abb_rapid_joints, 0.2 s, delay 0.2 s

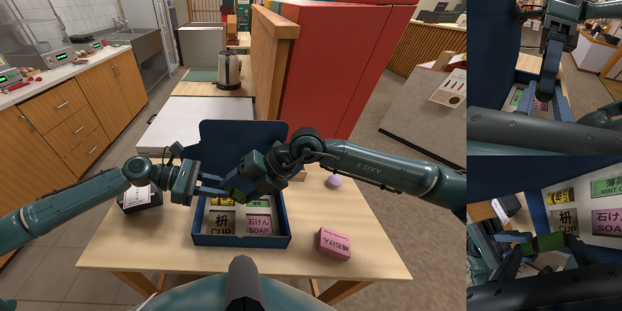R joints 69 38 -77 112 -90 57 -113, 404 8 157, -1 66 -75, 0 -75 -66, 75. L joints 40 50 -57 109 126 -43 -70, 403 39 168, 0 -97 -26, -100 0 1, 28. Torso joints 404. Base. Camera 113 4 537, 75 3 -66, 4 -100 0
T_ROB_R: MoveAbsJ [69.1,38.3,-77.2,112.1,-90.3,57.1,-112.9], vmax, fine, tool0;
T_ROB_R: g_MoveTo 75.4;
T_ROB_L: MoveAbsJ [40.2,50.2,-56.8,109.1,125.7,-43.5,-70.4], vmax, fine, tool0;
T_ROB_L: g_MoveTo 27.7;
Set_torso [404.0];
Set_base [0.0,0.0,0.0];

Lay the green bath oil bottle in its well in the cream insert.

T_ROB_R: g_MoveTo 72.5;
T_ROB_L: g_MoveTo 49.7;
